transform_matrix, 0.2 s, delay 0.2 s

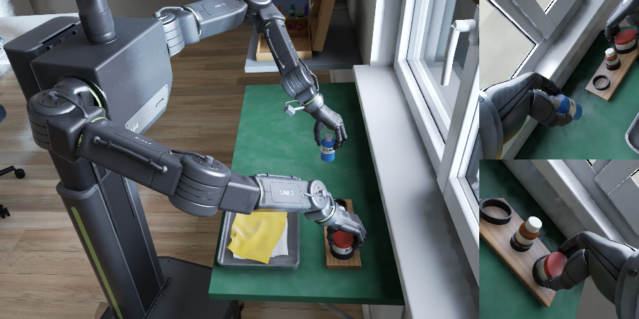R 601 26 56, 0 0 -100, 89 46 0, 43, tips 11 6 105, 17 62 105, 3 62 105, -11 55 102, -23 57 92. L 505 270 163, 0 0 -100, -100 10 0, 33, tips 12 -14 105, 18 -60 106, 4 -61 106, -10 -54 102, -23 -56 92. Base. Camera 693 -741 901, -33 72 -61, 93 36 -9
right matrix: -0.461 0.887 0.003 0.601 0.887 0.461 0.001 0.026 0.000 0.004 -1.000 0.056; gripper: 0.043; thumb: 0.011 0.006 0.105; index: 0.017 0.062 0.105; middle: 0.003 0.062 0.105; ring: -0.011 0.055 0.102; little: -0.023 0.057 0.092
left matrix: -0.095 -0.995 0.000 0.505 -0.995 0.095 -0.003 0.270 0.003 -0.001 -1.000 0.163; gripper: 0.033; thumb: 0.012 -0.014 0.105; index: 0.018 -0.060 0.106; middle: 0.004 -0.061 0.106; ring: -0.010 -0.054 0.102; little: -0.023 -0.056 0.092
base: 0.000 0.000 0.000

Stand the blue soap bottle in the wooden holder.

right matrix: -0.461 0.887 0.003 0.601 0.887 0.461 0.001 0.026 -0.001 0.004 -1.000 0.056; gripper: 0.051; thumb: 0.011 0.002 0.104; index: 0.017 0.067 0.106; middle: 0.003 0.066 0.105; ring: -0.011 0.058 0.102; little: -0.023 0.060 0.092
left matrix: -0.095 -0.995 0.000 0.506 -0.995 0.095 -0.002 0.270 0.002 0.000 -1.000 0.163; gripper: 0.019; thumb: 0.014 -0.033 0.101; index: 0.017 -0.049 0.103; middle: 0.004 -0.055 0.103; ring: -0.010 -0.053 0.102
